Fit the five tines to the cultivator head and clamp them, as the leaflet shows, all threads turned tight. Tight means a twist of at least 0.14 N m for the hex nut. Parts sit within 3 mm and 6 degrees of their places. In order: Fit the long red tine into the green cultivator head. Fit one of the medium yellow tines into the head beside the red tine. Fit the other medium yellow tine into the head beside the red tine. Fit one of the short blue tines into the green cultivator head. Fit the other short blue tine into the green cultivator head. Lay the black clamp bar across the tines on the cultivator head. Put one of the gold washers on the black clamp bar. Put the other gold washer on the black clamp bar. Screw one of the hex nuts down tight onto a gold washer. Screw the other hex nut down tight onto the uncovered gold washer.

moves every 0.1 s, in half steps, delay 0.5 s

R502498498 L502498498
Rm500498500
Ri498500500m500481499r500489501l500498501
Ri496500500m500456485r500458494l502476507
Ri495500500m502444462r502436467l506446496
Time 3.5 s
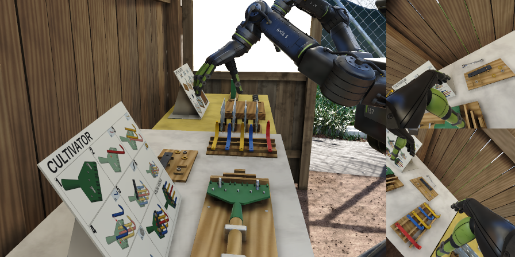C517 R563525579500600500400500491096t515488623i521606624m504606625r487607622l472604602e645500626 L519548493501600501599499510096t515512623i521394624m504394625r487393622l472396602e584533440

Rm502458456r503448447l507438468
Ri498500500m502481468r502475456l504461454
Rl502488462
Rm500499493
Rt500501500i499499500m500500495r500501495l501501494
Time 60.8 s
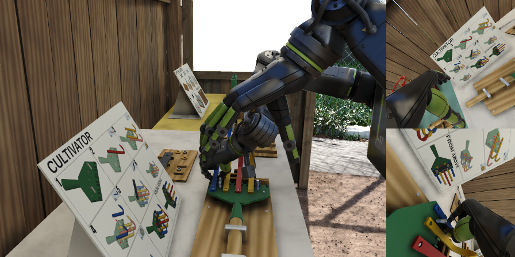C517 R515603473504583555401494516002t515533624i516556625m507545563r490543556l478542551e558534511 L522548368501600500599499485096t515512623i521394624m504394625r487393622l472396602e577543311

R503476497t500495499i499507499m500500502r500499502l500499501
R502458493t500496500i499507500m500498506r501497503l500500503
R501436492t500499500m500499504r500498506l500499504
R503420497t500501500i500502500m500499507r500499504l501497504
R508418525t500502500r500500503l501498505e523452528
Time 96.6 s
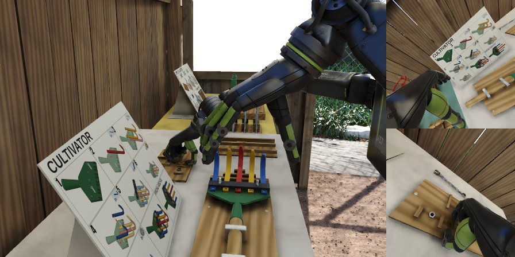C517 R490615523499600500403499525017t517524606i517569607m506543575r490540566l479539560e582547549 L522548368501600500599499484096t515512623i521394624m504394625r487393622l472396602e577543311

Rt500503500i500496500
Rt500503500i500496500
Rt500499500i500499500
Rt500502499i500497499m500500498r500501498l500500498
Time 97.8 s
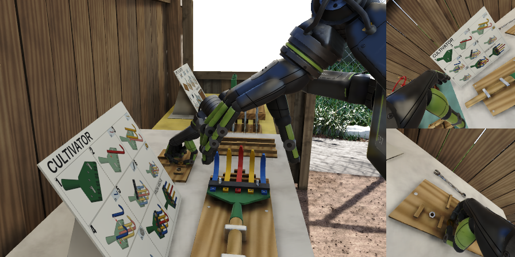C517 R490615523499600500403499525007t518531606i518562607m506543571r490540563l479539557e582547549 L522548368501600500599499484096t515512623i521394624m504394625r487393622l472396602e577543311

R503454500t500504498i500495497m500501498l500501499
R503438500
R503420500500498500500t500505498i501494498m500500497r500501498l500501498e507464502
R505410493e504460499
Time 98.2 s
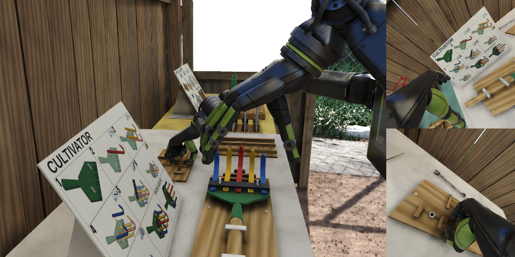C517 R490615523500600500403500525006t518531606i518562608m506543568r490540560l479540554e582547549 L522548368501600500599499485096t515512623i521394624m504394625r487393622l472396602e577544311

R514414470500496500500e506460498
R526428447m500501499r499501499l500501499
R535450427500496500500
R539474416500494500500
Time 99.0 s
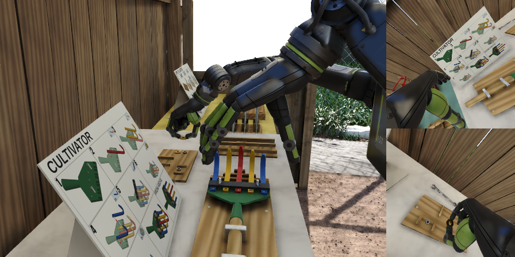C517 R494588514499600500403499523007t518531607i518561608m506545563r490542557l478542551e584534549 L522548368501600500599499485096t515512623i521394624m504394625r487393622l472396602e577543311

R542498410500496500500
R542500410499496498500
R542504413
R540510417500498500500
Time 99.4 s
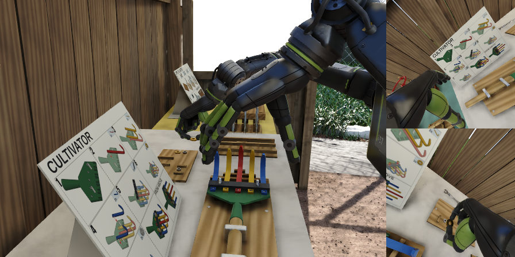C517 R503586494500600500402500519007t518531607i518561608m506545563r490542557l478542551e580531545 L522547368501600500599499484096t515512623i521394624m504394625r487393622l472396602e577543311

R531528438e470502460
R522546464e477512472
R513548487
R507538499
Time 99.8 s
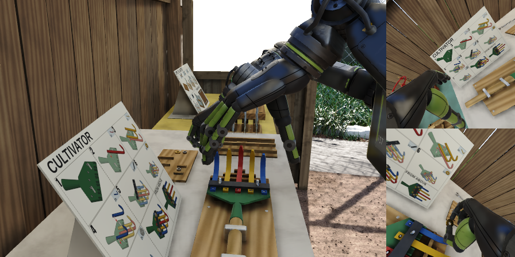C517 R510586477500600500401500516007t518531607i518561608m506545563r490542557l478542551e575529539 L522548368501600500599499485096t515512623i521394624m504394625r487393622l472396602e577544311

R504518505
R503504503
hold
hold
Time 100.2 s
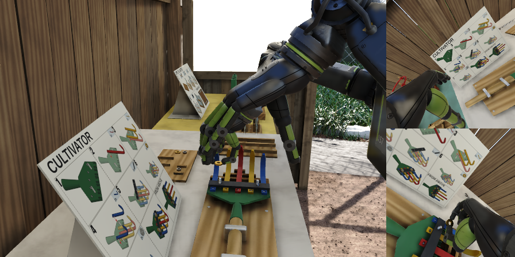C517 R517593462500600500401500515007t518531607i518561608m506545563r490542557l478542551e568531530 L522548368501600500599499485096t515512623i521394624m504394625r487393622l472396602e577543311

R501506502
R500512500
R500510500
R501506502
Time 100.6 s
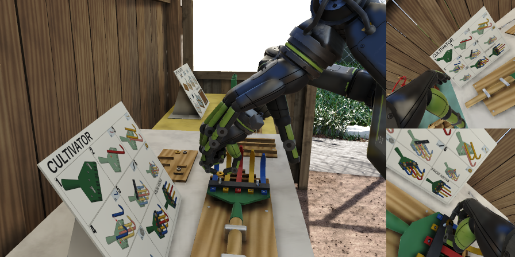C517 R517597462500600500401500515007t518531607i518561608m506545563r490542557l478542551e568532530 L522548368501600500599499484096t515512623i521394624m504394625r487393622l472396602e577543311

hold
R501500504
R500500503
R500500500
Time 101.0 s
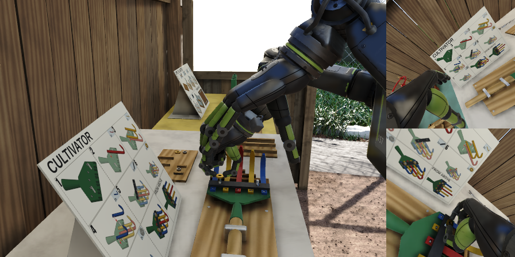C517 R517599462500600500401500515007t518531607i518561608m506545563r490542557l478542551e567533530 L522548368501600500599499485096t515512623i521394624m504394625r487393622l472396602e577543311

hold
R502502499
R503502500
R504500502
R504498505
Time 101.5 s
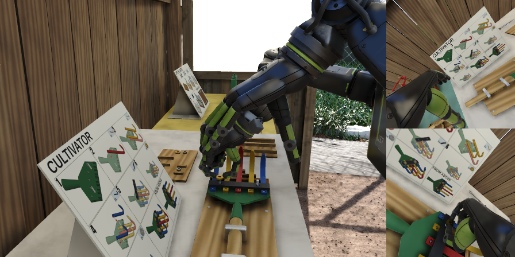C517 R517600462500600500401500515007t518531607i518561608m506545563r490542557l478542551e567534530 L522548368501600500599499485096t515512623i521394624m504394625r487393622l472396602e577543311

hold
R501500502
hold
R501500502
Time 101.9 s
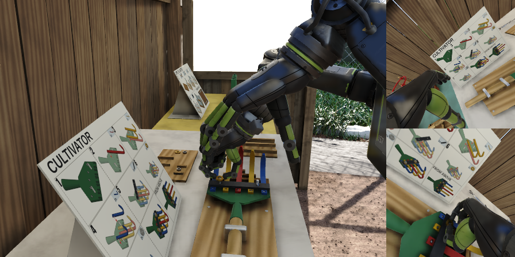C517 R517600462500600500401500515007t518531607i518561608m506545563r490542557l478542551e567534530 L522548368501600500599499484096t515512623i521394624m504394625r487393622l472396602e577543311

R501500502
hold
hold
R501502502
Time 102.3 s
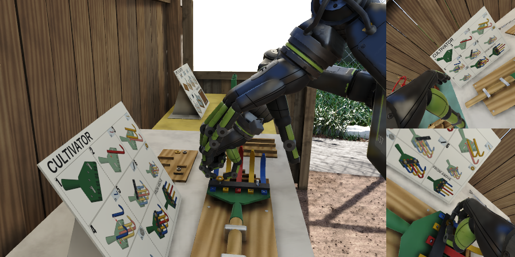C517 R517601462500600500401500515007t518531607i518561608m506545563r490542557l478542551e567534530 L522548368501600500599499485096t515512623i521394624m504394625r487393622l472396602e577543311

R501508502
R501510502
R501508502
hold
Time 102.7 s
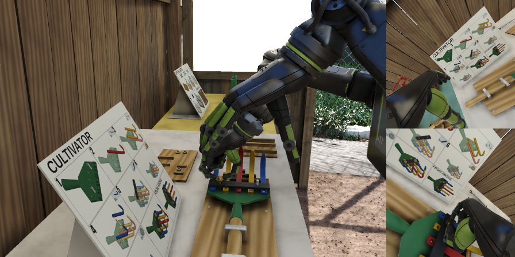C517 R517601462500600500401500515007t518531607i518561608m506545563r490542557l478542551e567535530 L522548368501600500599499484096t515512623i521394624m504394625r487393622l472396602e577543311

hold
hold
Rt500502499i500497498
R503498500t501500500i500499500
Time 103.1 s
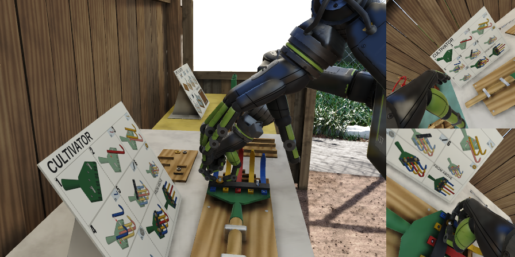C517 R517603462500600500401500515007t518531607i518561608m506545563r490542557l478542551e567536530 L522548368501600500599499485096t515512623i521394624m504394625r487393622l472396602e577543311

R503496500t500498500i500502500
R501492502t500495501i500505500
R503478503t499492500i499509500m500499503r500500502l500499501
R502460506t499495500m500499507r500499504l501498505
R497440515i499504499m500498507l500499503e517464514
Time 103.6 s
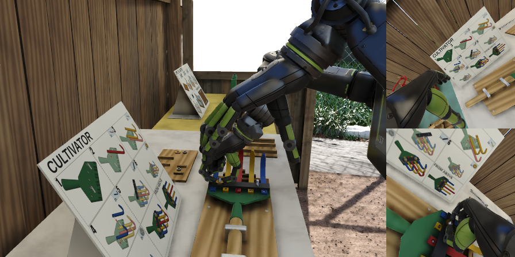C517 R517603462500600500401500515007t517531607i518561608m506545563r490542557l478542551e567536530 L522548368501600500599499484096t515512623i521394624m504394625r487393622l472396602e577543311

R490428532500498500500t500500499m500499507r501497504l501498505e526460522
R480434558500494500500m500500505r500498504l501499504e539474543
R473452580499490498500e547492557
R467474595497484500500r500500502e551508562
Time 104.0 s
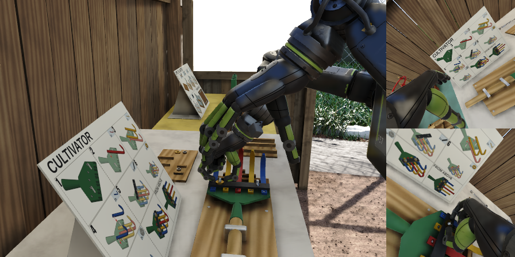C517 R517600462500600500401500515016t517525607i518567608m506545564r490542557l478542552e567534530 L522548368501600500599499484096t515512623i521394624m504394625r487393622l472396602e577543311

R465490599498480501500m500500501r500500502l500500501e551518559
R465498599501476502500l500500501e547522550
R464500598501476502500r500501502e543520542
R464498598500474500500
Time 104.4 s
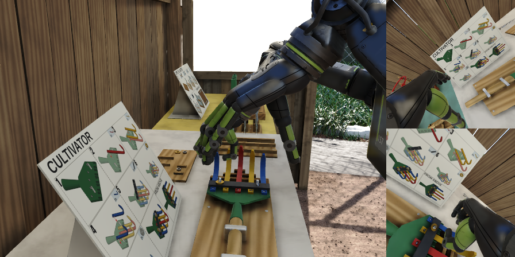C517 R514587471500600500401500512017t517524606i517570607m506543573r490539563l479539558e575528539 L522548367501600500599499485096t515512623i521394624m504394625r487393622l472396602e577543311

R464498600500474500500
R464500600500474503500
R465504599500474503500
R467512598501474502500
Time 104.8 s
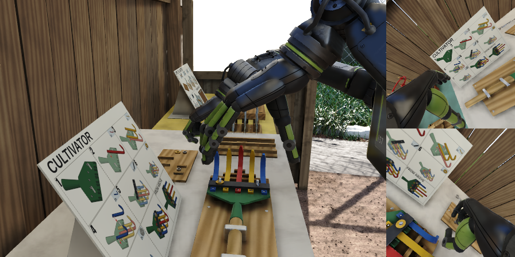C517 R506585493500600500400500497017t517524606i517570607m506544574r490539565l479539559e586532550 L522548368501600500599499484096t515512623i521394624m504394625r487393622l472396602e577543311

R466520596501474502500
R466532591501476502500
R468542587501480502500
R471550581501486502500
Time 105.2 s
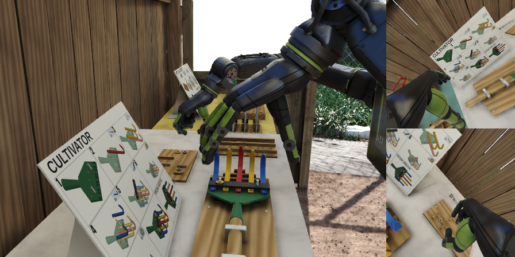C517 R499585512500600499402500480017t517524606i517570607m506544574r490540566l479539559e590536554 L522548368501600500599499485096t515512623i521394624m504394625r487393622l472396602e577543311

R475550573501492502500
R479542556
R486530540
R494514521
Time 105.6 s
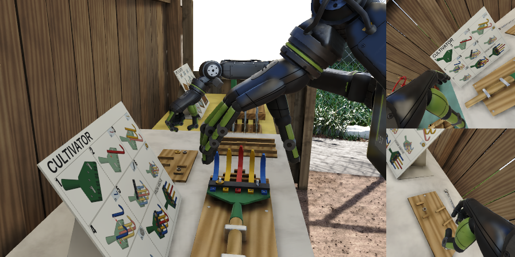C517 R490591535500600499408500461017t517524606i517570607m506544574r490540566l479539559e585546552 L522548368501600500599499485096t515512623i521394624m504394625r487393622l472396602e577543311

R501502507
hold
hold
R507514496500494500500
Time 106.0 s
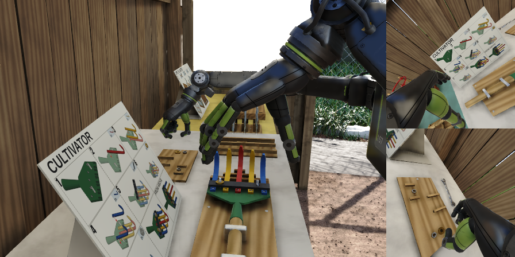C517 R485602549500600499410500456017t517524606i517570607m506544574r490540566l479539559e578552545 L522548368501600500599499484096t515512623i521394624m504394625r487393622l472396602e577543311

R512532493500488500500e502512499
R512544493501486502500e499518498
R509544495501488502500e498522494
R507538496
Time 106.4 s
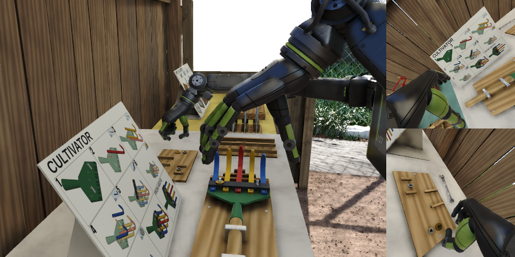C517 R485603551500600499410500456017t517524606i517570607m506544574r490540566l479539559e577552545 L522547368501600500599499484096t515512623i521394624m504394625r487393622l472396602e577543311

R504526499
R503512500
hold
Ri500500501
